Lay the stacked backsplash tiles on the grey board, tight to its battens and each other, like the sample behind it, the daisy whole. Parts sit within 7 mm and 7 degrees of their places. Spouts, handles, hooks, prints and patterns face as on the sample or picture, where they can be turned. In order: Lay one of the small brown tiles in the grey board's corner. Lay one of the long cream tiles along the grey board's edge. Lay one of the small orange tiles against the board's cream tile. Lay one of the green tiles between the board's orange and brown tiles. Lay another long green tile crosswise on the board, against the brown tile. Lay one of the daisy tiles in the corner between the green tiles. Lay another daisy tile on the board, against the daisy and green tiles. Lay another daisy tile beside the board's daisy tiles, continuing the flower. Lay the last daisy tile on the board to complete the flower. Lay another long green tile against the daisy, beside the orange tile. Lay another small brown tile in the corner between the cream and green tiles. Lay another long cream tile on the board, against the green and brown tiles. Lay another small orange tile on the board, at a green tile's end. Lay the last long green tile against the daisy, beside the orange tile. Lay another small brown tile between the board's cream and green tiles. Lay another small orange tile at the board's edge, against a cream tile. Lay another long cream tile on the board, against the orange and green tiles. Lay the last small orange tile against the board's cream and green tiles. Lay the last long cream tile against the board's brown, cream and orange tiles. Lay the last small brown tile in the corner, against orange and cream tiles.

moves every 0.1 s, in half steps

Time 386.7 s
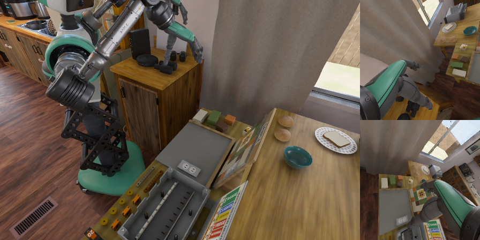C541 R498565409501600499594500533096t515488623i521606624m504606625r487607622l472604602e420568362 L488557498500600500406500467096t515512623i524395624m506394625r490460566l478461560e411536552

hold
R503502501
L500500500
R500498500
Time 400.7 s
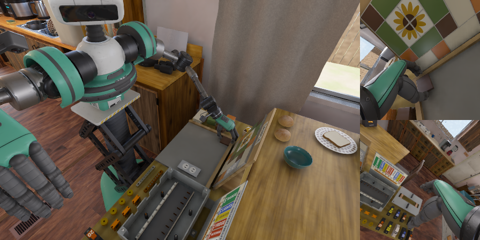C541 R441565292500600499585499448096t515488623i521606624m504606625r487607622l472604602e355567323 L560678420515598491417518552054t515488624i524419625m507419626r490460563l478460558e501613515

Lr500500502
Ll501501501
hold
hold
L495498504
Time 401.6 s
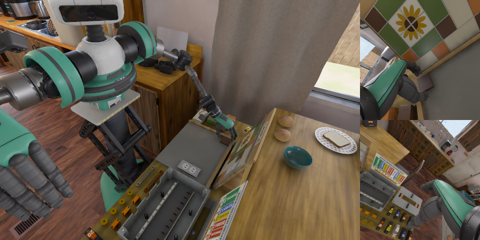C541 R441565292500600499585499448096t515488623i521606624m504606625r487607622l472604602e355567323 L559676422515598491417518552054t515488624i524419625m507419626r490460565l479461559e500612517

L483468527501500502500t500501500i500498500m500499500
L470474547502500506500l500500501
L462480564505500507500
L454488576505500507500t500501500m500499500
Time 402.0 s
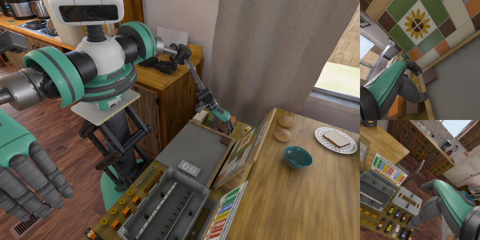C541 R441565292500600499585499448096t515488623i521606624m504606625r487607622l472604602e355567323 L553671430513599493416515552056t515488624i524417625m507418626r490460566l479461560e498605526

L452494581504500509500
L449498585504500509500
L449498585506498508500
L447500585506498508500
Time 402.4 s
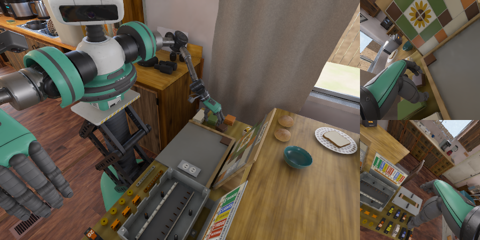C541 R441565292500600499585499448096t515488623i521606624m504606625r487607622l472604602e355567323 L542670448508600496415509552057t515489624i524417625m507417626r490460566l479461560e493590538

L448502587506500508500
L449504585506500508500
L454504576504500509500
L465506556503500507500
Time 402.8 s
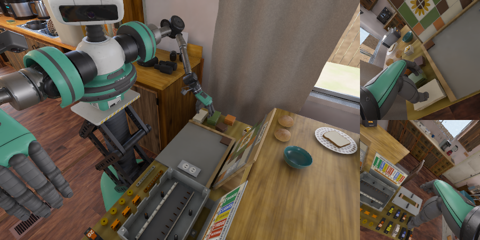C541 R441565292500600499585499448096t515488623i521606624m504606625r487607622l472604602e355567323 L531670465502600499415502552057t515489624i524417625m507417626r490460566l479461560e487572543

L478508535
L490506517
L498502505501500502500
hold
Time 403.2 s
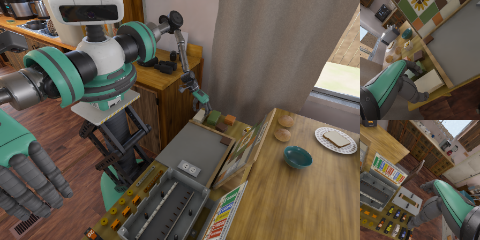C541 R441565292500600499585499448096t515488623i521606624m504606625r487607622l472604602e355567323 L528672470500600500415500552057t515489624i524417625m507417626r490460566l479461560e486568544

L500500500
hold
hold
L500510500
L499522498500502500500
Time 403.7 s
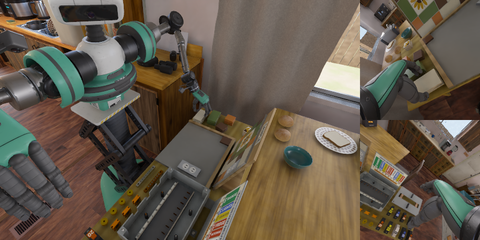C541 R441565292500600499585499448096t515488623i521606624m504606625r487607622l472604602e355567323 L528673470500600500415500552057t515489624i524417625m507417626r490460566l479461560e486568544

L499528498
L500524500t500497500i500503500m500503500
L500516500t500495500i500505500m500505500
L500508500i500505500m500505500
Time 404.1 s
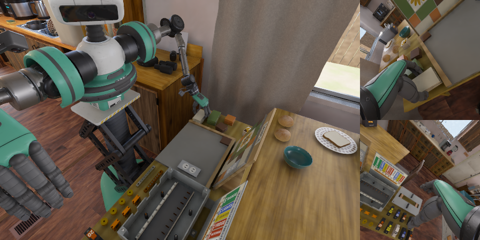C541 R441565292500600499585499448096t515488623i521606624m504606625r487607622l472604602e355567323 L528677469500600500415500553051t515486624i524420625m507420626r490460566l479461560e487573543

L500502500t500496500i500505500m500506500
Lt500499500i500501500m500501500
Lt500493499i500502500m500503499r500500499l500500499
Lt501488498i500504499m499504498r500500497l501500497
L499498498t501486498i499506499m499506498
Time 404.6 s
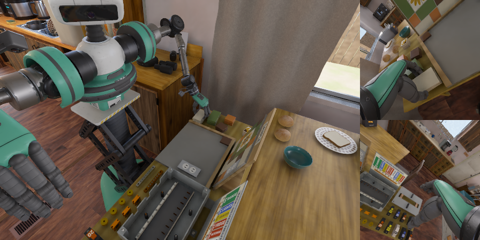C541 R441565292500600499585499448096t515488623i521606624m504606625r487607622l472604602e355567323 L528678469500600500415500553048t515484624i524421625m507422625r490460565l479461559e487573543

L499488492i499507499m500508498r500500497
L500476478r500500497l501500497
L503472451
L502476423r500500497
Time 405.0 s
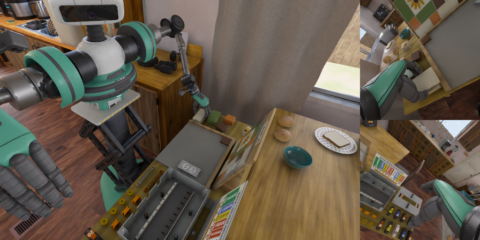C541 R441565292500600499585499448096t515488623i521606624m504606625r487607622l472604602e355567323 L529674465500600500415500553047t515484624i523422625m507422625r490460561l479461555e488574543

L502484402r500500497l500500498
L501492393
L503496388e532608447
L502498386r500499498l500499498e534604431
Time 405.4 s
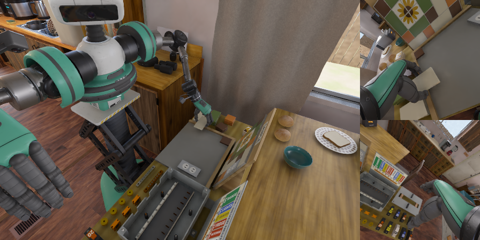C541 R441565292500600499585499448096t515488623i521606624m504606625r487607622l472604602e355567323 L529672443500600500415500553047t515484624i523422625m507422625r490460559l479461553e493594536

L501498384e533596419
L501498384
L503496384r500499499l500499499
L501498384
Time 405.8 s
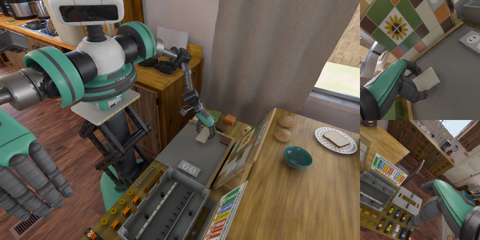C541 R441565292500600499585499447096t515488623i521606624m504606625r487607622l472604602e355567323 L530672419500600500415499553047t515484624i523422625m507422625r490459557l479460552e500613518

L502500386
L502502386499502498500r499499499l500499500
L501506389
L499510396e505520398
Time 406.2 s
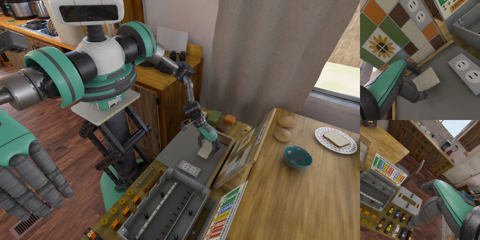C541 R441565292500600499585499447096t515488623i521606624m504606625r487607622l472604602e355567323 L531673396500600501416500554047t515484624i523422625m507422625r490458556l478459551e502623495

L500516424
L502516454
L501512482
L500502496
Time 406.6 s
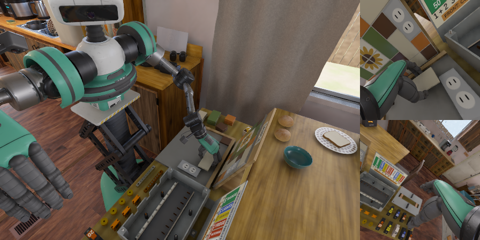C541 R441565292500600499585499448096t515488623i521606624m504606625r487607622l472604602e355567323 L531676384500600501416500554047t515484624i523422625m507422625r490458556l478458551e502625483

hold
Lt499487498m499507499r500499499
hold
hold
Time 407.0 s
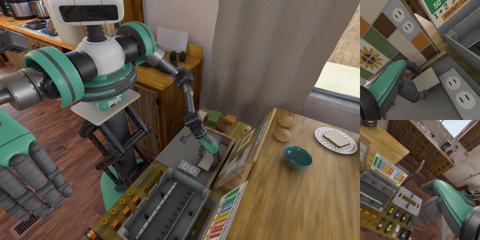C541 R441565292500600499585499448096t515488623i521606624m504606625r487607622l472604602e355567323 L531676384500600500416500554047t514484624i523422625m506422625r490457556l478458551e502625483

L501510502501502502500
L501522502502502504500t501490499i500505500m500505499
L502520504t500497500i500502500m500502500
L502508506t500501500i500499500m500499500
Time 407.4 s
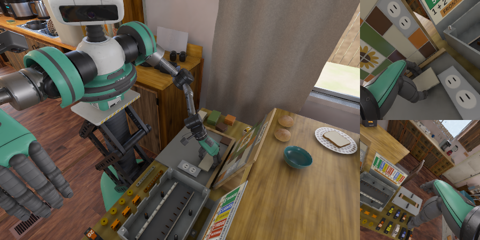C541 R441565292500600499585499448096t515488623i521606624m504606625r487607622l472604602e355567323 L531680385499600501416498554048t514484624i524422625m506422626r490457556l478458551e501625483

Lt500501500m500499500
Lt500501500i500498500m500498500
Lt500502500i500498500m500498500
L499500503499500498500i500498500
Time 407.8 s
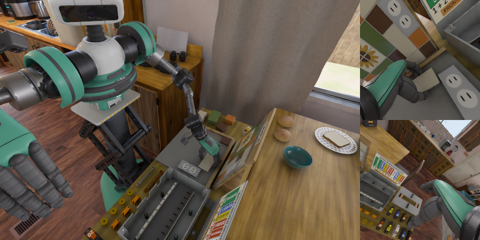C541 R441565292500600499585499448096t515488623i521606624m504606625r487607622l472604602e355567323 L531680385499600501416499554052t514486624i523420625m506420626r490457556l478458551e501625484

L497496503493498488500i500499500r500501502l500501502
L495492504486498478500t501501500r500503503l500501504
L496490502485498476500t501500500r500502506l500501503
L503494497489500483500r500501504l501501505
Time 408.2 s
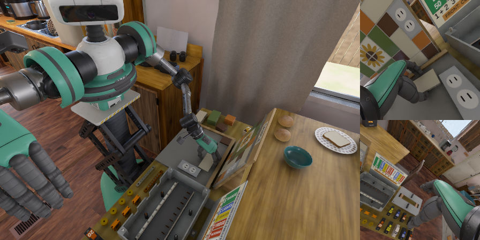C541 R441565292500600499585499448096t515488623i521606624m504606625r487607622l472604602e355567323 L531678385511599494416513553054t514488624i523419625m506419626r490460559l478460554e500627488

L516496491493500490500r500500503
L524500485r500500502l501501504
L522500486r500500502
L515500489r500500502
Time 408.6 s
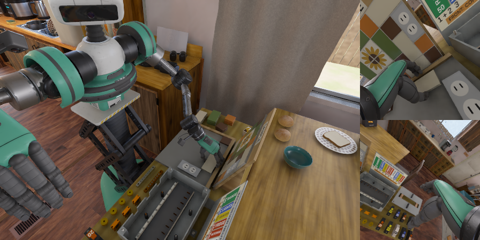C541 R441565292500600499585499447096t515488623i521606624m504606625r487607622l472604602e355567323 L535678383515598491417518553054t515488624i523419625m506419626r490460563l479461558e499627486

L507498495r500500502
Lr500500502
hold
hold
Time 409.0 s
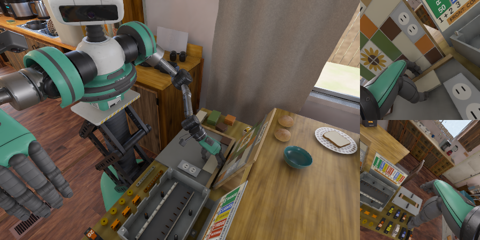C541 R441565292500600499585499448096t515488623i521606624m504606625r487607622l472604602e355567323 L536678382515598491417518553054t515488624i523419625m506419626r490460565l479461559e500627485

L493498505
L488496507
L490490507
L496480506e509490507
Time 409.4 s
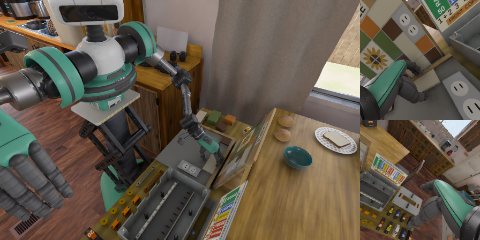C541 R441565292500600499585499448096t515488623i521606624m504606625r487607622l472604602e355567323 L534677383516598491417518552054t515488624i523419625m506419626r490460565l479461559e499627487

L507470517501500502500
L517466534t500502500i500498500m500498499r500500501
L529472559502500504500
L540482579502500506500l500500501
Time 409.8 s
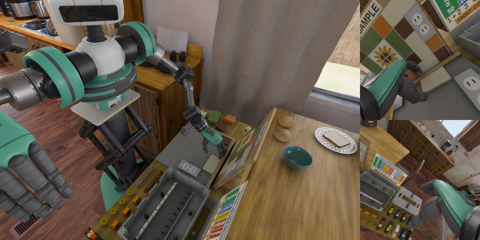C541 R441565292500600499585499448096t515488623i521606624m504606625r487607622l472604602e355567323 L538671392514599492417516553057t515489624i524417625m506417625r490460566l479461559e502623493

L547490591503502507500
L549494596505502507500e506454580
L553498599504502505500e502448577
L554498601504500505500
